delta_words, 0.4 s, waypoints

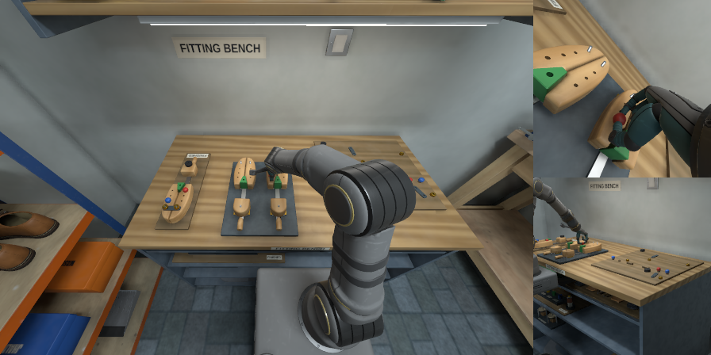R 19 562 492, 0 100 0, 0 0 100, 8, tips 14 24 90, 15 52 92, 5 38 53. Base. Head 0 49. Camera 623, 0 76 65, 100 0 0

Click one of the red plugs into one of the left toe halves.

R right 3 down 2 near 2 tipaway 0 close 8t500506498i501493497m500500500
